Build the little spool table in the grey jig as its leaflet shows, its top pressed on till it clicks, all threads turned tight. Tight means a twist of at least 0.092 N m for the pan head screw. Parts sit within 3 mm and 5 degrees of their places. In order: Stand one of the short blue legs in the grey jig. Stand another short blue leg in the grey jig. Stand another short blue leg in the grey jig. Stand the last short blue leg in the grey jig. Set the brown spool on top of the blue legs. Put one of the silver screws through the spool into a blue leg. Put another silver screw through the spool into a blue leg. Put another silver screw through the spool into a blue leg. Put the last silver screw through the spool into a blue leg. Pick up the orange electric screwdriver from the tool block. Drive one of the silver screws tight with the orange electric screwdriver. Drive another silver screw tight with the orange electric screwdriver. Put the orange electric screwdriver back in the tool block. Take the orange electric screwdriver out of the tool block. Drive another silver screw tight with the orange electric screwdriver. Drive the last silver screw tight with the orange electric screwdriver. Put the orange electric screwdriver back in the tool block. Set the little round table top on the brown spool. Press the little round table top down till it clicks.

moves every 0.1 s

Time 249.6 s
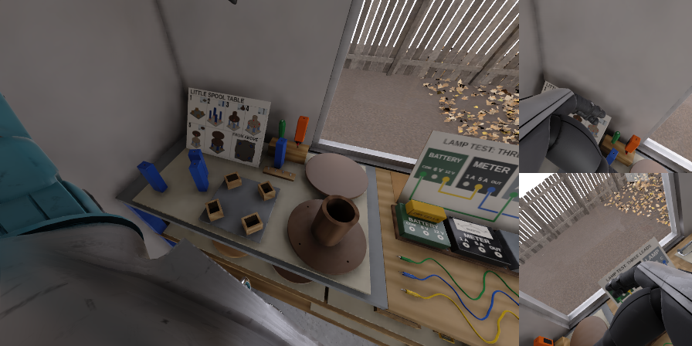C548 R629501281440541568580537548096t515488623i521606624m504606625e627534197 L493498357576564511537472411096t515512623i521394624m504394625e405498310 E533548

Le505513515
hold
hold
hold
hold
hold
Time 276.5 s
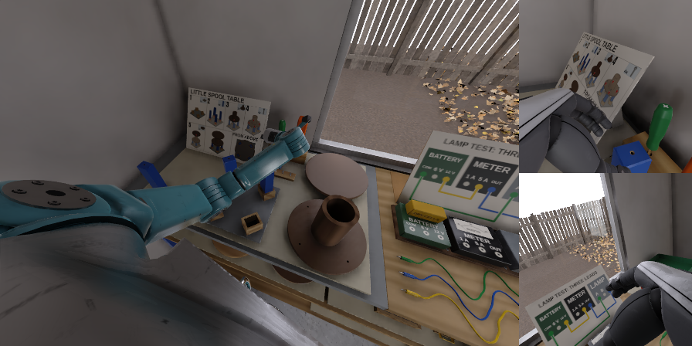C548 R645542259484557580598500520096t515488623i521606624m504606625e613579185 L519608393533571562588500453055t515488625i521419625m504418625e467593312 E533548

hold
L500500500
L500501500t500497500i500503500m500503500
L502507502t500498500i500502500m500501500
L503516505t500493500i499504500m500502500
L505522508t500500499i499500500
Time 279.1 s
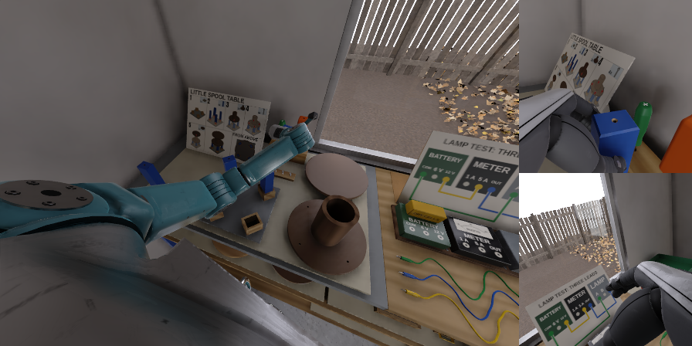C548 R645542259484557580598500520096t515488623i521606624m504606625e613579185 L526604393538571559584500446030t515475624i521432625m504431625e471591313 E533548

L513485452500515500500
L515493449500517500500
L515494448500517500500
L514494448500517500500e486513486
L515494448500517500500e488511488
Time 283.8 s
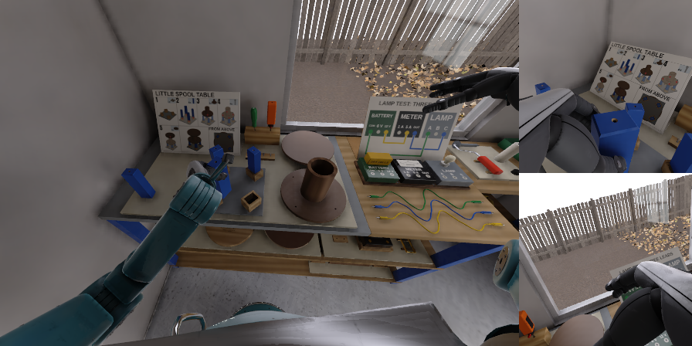C548 R595542344437557552564500577096t515488623i521606624m504606625e616579266 L468596338536571561586500449030t515475624i521432625m504431625e426604258 E494548

hold
L507502502500503500500
L516505504500506500500
L526508506500511500500
L533511507500514500500
L536512508500515500500e505498506
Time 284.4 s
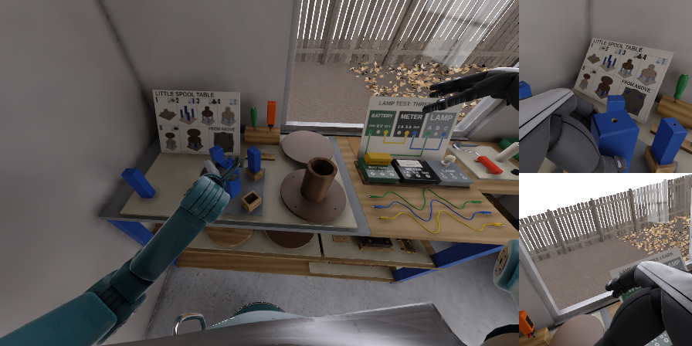C548 R595542344437557552564500577096t515488623i521606624m504606625e616579266 L479600340544571555578500437030t515475624i521432625m504431625e428604259 E494548

L535513508500514499500e504497507
L526514507500511499500
L517515504500507500500
L508516501500504500500
L503514500
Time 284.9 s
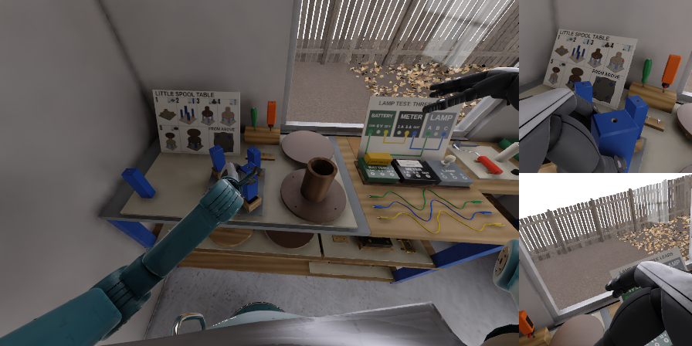C548 R595542344437557552564500577096t515488623i521606624m504606625e616579266 L491607343553571547566500425030t515475624i521432625m504431625e430604260 E494548

L500509500
hold
hold
hold
L500501500
L500503500501499500500
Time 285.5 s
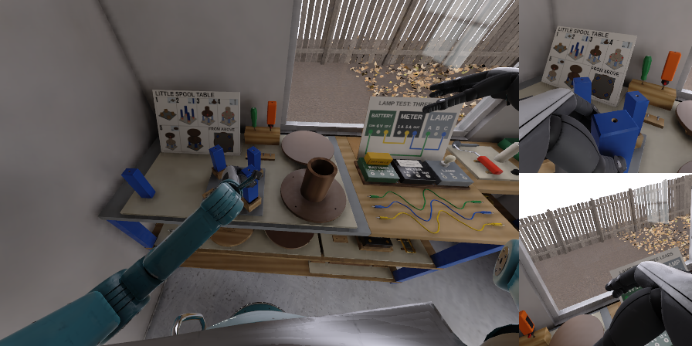C548 R595542344437557552564500577096t515488623i521606624m504606625e616579266 L491610343553571546566500425030t515475624i521432625m504431625e430604259 E494548

L500505500
L500505500
L500505500
L500505500
L500505499
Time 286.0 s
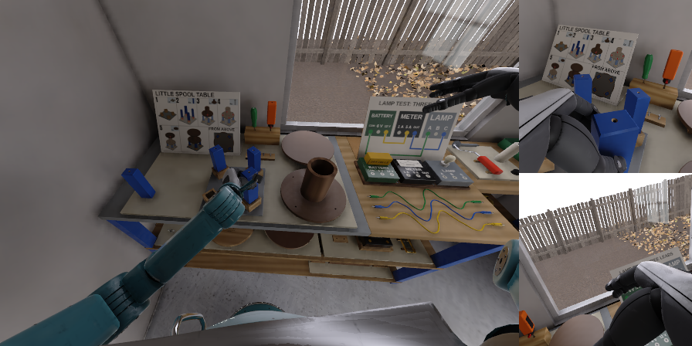C548 R595542344437557552564500577096t515488623i521606624m504606625e616579266 L491613343553570548567501425030t515475624i521432625m504431625e430605258 E494548

L500505499
L500505500
L499505500
L499505500
L500505500
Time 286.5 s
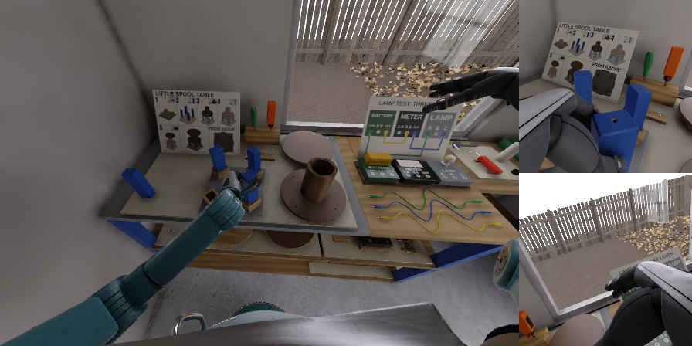C548 R595542344437557552564500577096t515488623i521606624m504606625e616579266 L491615343553570547567500425030t515475624i521432625m504431625e430606256 E494548

L500505500
L500505500
L500505500
L500505500e497499500
L500505500
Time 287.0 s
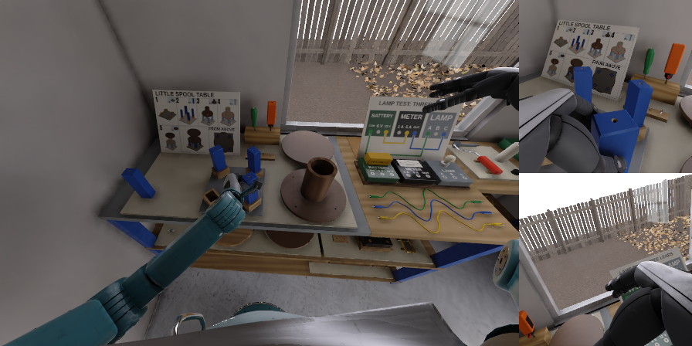C548 R595542344437557552564500577096t515488623i521606624m504606625e616579266 L491618343553570548567501425030t515475624i521432625m504431625e429606256 E494548

L500505500
L500505500
L500505500
L500505500
L500506499
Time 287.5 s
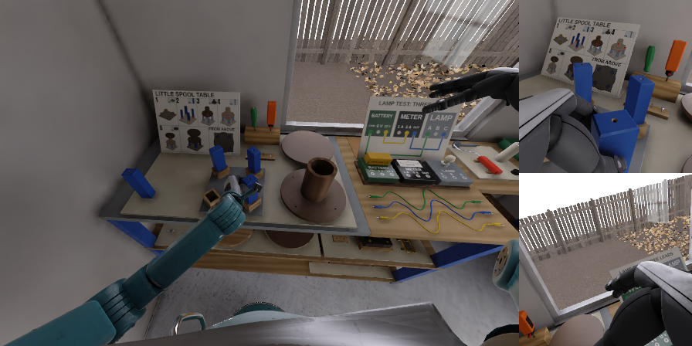C548 R595542344437557552564500577096t515488623i521606624m504606625e616579266 L491621343553570548567501425030t515475624i521432625m504431625e429606255 E494548

hold
L499502500
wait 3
Lt501494499i500505499m500502499
Lt499500500i500501500m500501500
Lt500501500i500499500m500499500
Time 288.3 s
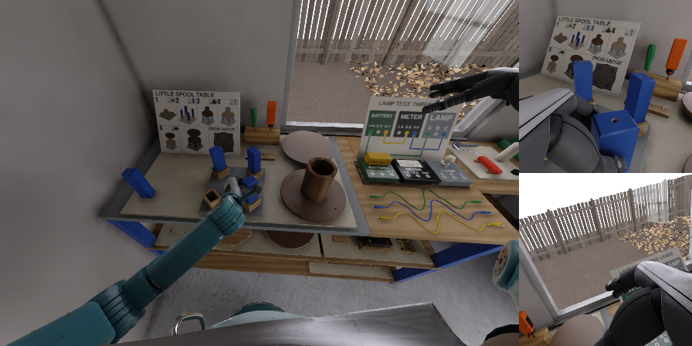C548 R595542344437557552564500577096t515488623i521606624m504606625e616579266 L491622343553570548567501425031t515477624i521431625m504431625e429606254 E494548

Lt500501500i500498500m500498500
Lt500501500i500497500m500497500
Lt500502500i500497500m500497500
Lt500506500i500494500m500494500
hold
Li500496500
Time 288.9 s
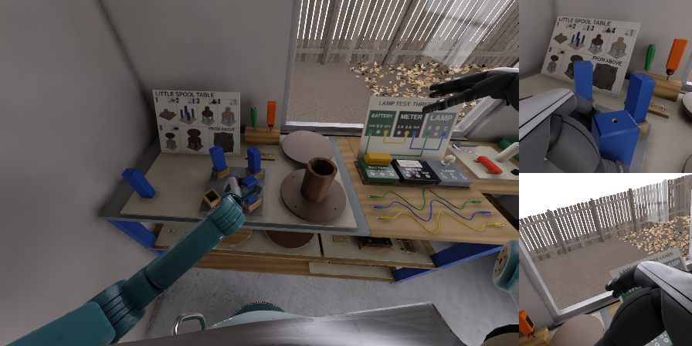C548 R595542344437557552564500577096t515488623i521606624m504606625e616579266 L491622343553570548567501425045t515483624i521424625m504423625e429606254 E494548

hold
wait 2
L499495498
L495487495
L491478492
L489472490e490497503
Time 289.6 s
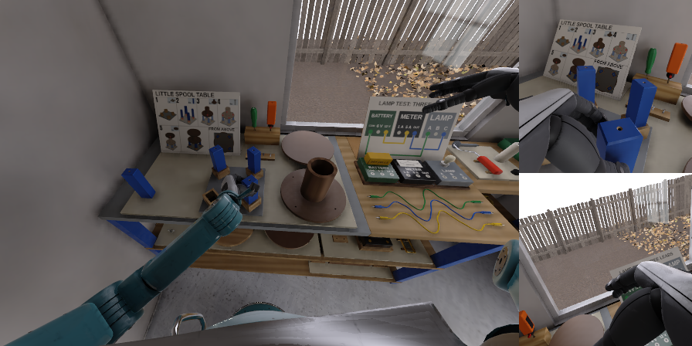C548 R595542344437557552564500577096t515488623i521606624m504606625e616579266 L489617341553570548567501425046t515484624i521423625m504423625e427606254 E494548

L487469490t500505500i500495500m500495500e489496505
L485468491500499500500t500510500i500490500m500490500e490496504
L477470494501496500500t500509500e489496503
L466473499502493500500e484495501
L456476502502491499500e480495498
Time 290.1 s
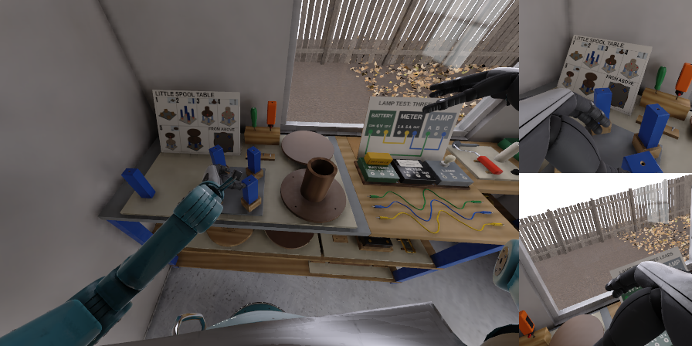C548 R595542344437557552564500577096t515488623i521606624m504606625e616579266 L478601338550570551571502429064t515492625i521414625m504414625e421604256 E494548

L451478503502490499500e478494496
L449481503502489499500e478494494
L448484504502488499500e477494493
L447488504502488499500e477494490
L446491503502488499500e477494488
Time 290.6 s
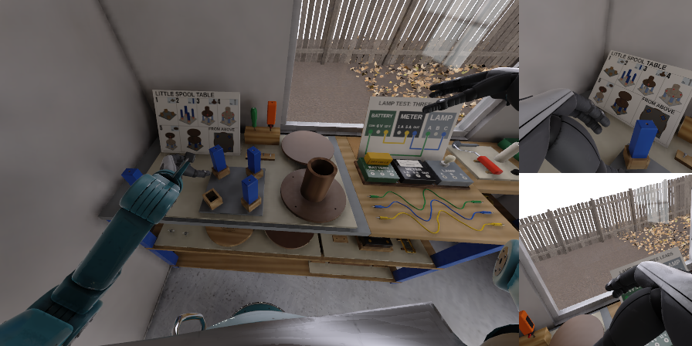C548 R595542344437557552563500577096t515488623i521606624m504606625e616579266 L450592340540566563583502445065t515493625i521413625m504413625e409601252 E494548

L446494503503488499500e477493485
L446497504503488499500e479493484
L446502504502487499500e481494483
L446506504502488499500e483495482
L446511504503488499500e485496481
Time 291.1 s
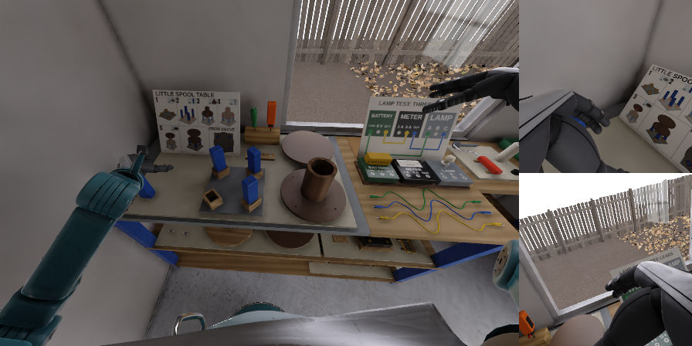C548 R595542344437557552564500577096t515488623i521606624m504606625e616579266 L421591342527563573593502464065t515493625i521413625m504413625e398597243 E494548

L447515504503488499500e488497482
L449518504502488499500e492498483
L450522503502488499500e495498485
L453525503502489499500
L457526503502490499500
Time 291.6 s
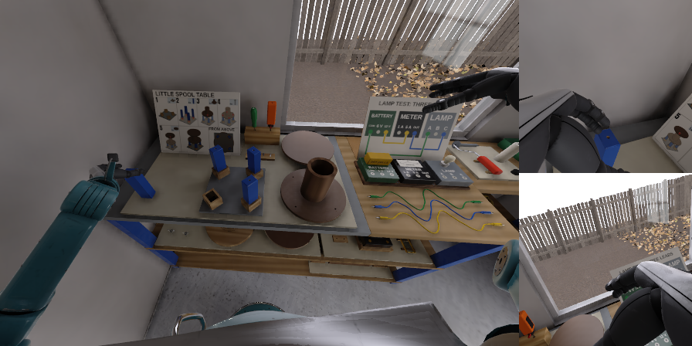C548 R595542344437557552564500577096t515488623i521606624m504606625e616579266 L393601344512559580599501484065t515493625i521413625m504413625e393596235 E494548

L465523503502492499500
L474519502501494500500
L484512501501496500500
L493505500
hold
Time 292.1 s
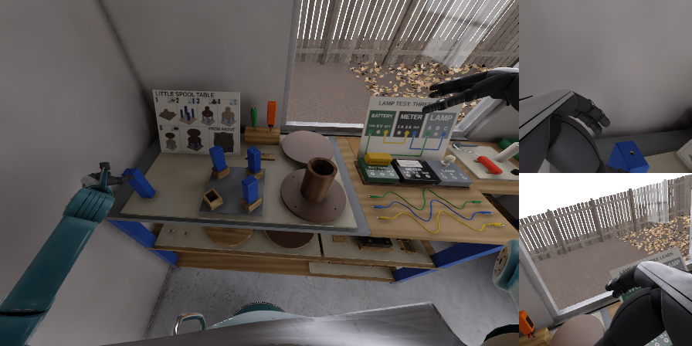C548 R595542344437557552564500577096t515488623i521606624m504606625e616579266 L381609345505557582600500494065t515493625i521413625m504413625e395597233 E494548

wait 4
L501500501
hold
L500500501
hold
hold
hold
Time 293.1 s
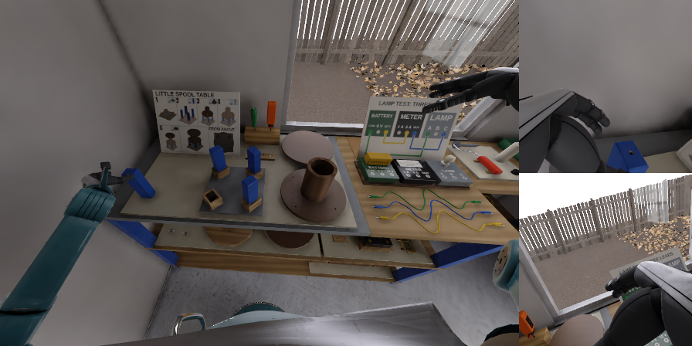C548 R595542344437557552564500577096t515488623i521606624m504606625e616579266 L381609345505557582600500494065t515493625i521413625m504413625e395597234 E494548

L500507503t500499500e499500502
L500514506t500495500i500503500m500502500
L500521509t500497500i500502500
L501524511i500501500m500501500
L502524513499500500500t500494500i500504500m500503500
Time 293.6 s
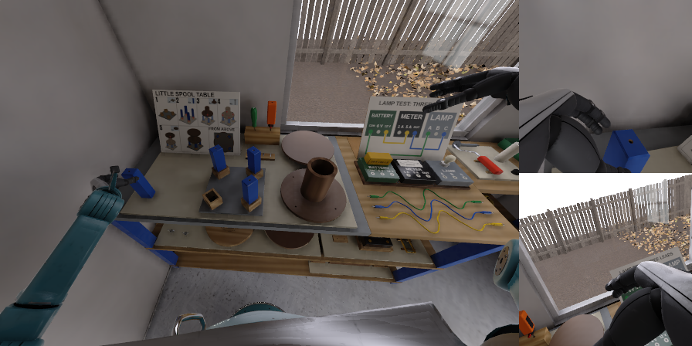C548 R595542344437557552564500577096t515488623i521606624m504606625e617579266 L381616348505557582600500494060t515490625i521415625m504415625e398599236 E494548

L502522515t500496500i500505500m500505500
L501517514t500496500
L501512512t500496500i500505500m500505500
L500506507i500505500m500505500
Lt500496500i500505500m500505500
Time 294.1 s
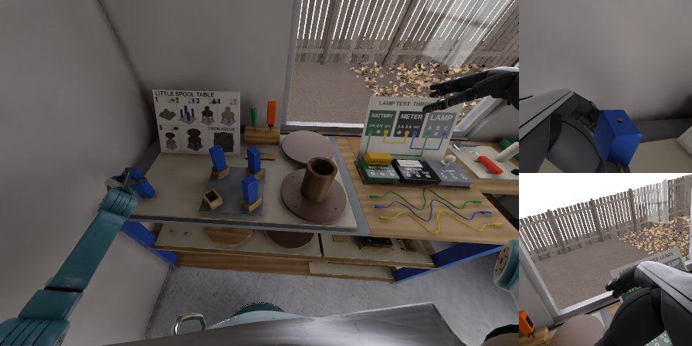C548 R595542344437557552564500577096t515488623i521606624m504606625e617579266 L382625355505558582600500494047t515484625i521422625m504421625e402601242 E494548

Lt500496500i500505500m500505500
Lt500496500i500505500m500505500
Lt500501500i500501500m500505500
Lt500496499i500503499m500501499
Lt500490498i500505499m500501499
L500499500t501484497i500508498m500502499
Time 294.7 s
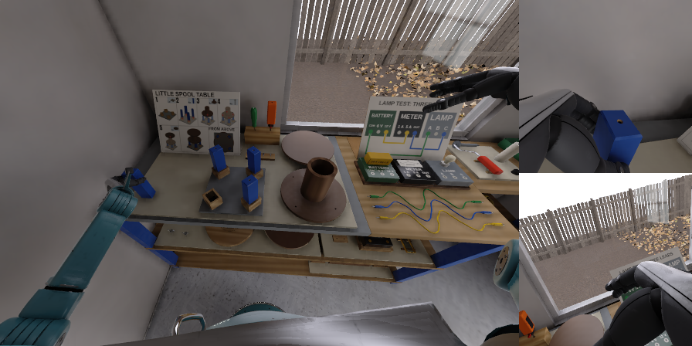C548 R595542344437557552564500577096t515488623i521606624m504606625e617579266 L382625355505558582600500494042t515483624i521426625m504426625e402601242 E494548

L500491500t501486498e495496500
L500481500t501486498i500509499m500505499e492494501
L500470500e490493502
L502463500500501500500e490493503
L514460498500505500500e490492501
